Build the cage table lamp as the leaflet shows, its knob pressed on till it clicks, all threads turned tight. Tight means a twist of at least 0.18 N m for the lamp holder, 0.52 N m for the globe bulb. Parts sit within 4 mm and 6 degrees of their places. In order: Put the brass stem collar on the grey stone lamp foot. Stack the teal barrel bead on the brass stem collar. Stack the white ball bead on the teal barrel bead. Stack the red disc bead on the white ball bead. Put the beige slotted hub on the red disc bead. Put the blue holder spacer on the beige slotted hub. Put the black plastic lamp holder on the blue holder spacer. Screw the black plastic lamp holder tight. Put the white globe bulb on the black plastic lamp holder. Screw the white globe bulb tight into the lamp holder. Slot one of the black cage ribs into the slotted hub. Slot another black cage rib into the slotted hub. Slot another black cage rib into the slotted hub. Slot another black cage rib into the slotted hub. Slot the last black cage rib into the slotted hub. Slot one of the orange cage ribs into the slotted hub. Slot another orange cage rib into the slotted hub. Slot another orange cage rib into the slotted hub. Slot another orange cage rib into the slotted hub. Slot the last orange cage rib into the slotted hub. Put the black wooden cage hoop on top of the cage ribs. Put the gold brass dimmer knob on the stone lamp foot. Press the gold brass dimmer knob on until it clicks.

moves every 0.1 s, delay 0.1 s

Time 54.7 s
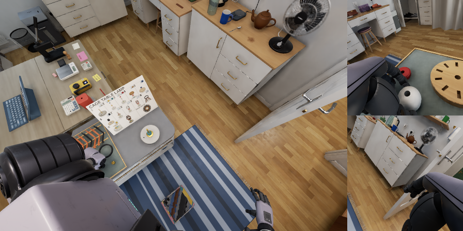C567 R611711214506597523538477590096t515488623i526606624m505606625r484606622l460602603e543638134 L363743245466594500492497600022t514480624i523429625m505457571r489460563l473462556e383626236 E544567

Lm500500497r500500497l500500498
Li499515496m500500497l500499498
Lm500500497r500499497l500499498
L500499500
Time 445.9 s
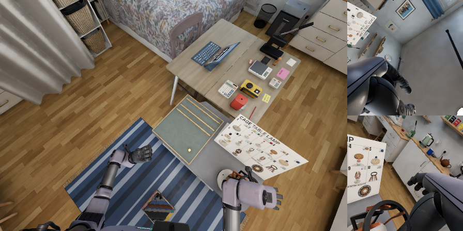C569 R597671224506600497598493481096t515470613i528622613m505624614r482624611l457617592e547639153 L467652265515402490407490465009t515470624i522437626m505457574r489460566l473462559e423649195 E505569

hold
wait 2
Rt500502501i500498502m500493502r500498501
Rt500507505i499492506m500462503r502476506l502493506
Rt500513508i499486509m500432484r506436496l508463515
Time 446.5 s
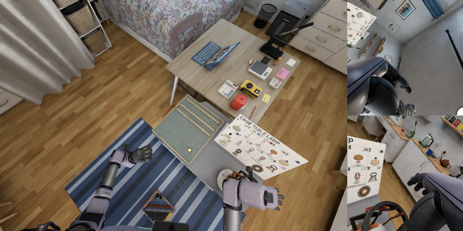C569 R597670224506600497598493481096t515471613i528622614m505619615r482622611l457617592e547639153 L467652265515402490407490465009t515470624i522437626m505457574r489460566l473462559e423649195 E505569

Rt500514508i498485509m500434465r506425470l515431498
Rt500511506m500459460r504445454l514432466
Rl507460454
Rm500496490
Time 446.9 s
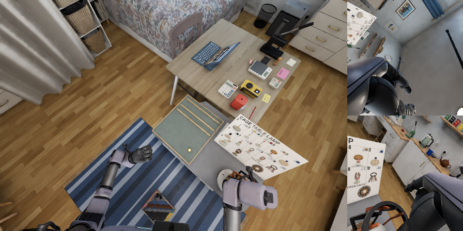C569 R597670224506600497598493481074t515486623i526606624m505545581r489542579l473541580e547639153 L467652265515402490407490465009t515470624i522437626m505457574r489460566l473462559e423649195 E505569

Rm500499496r500499493l500499489
Rr500500495l500500496
hold
hold
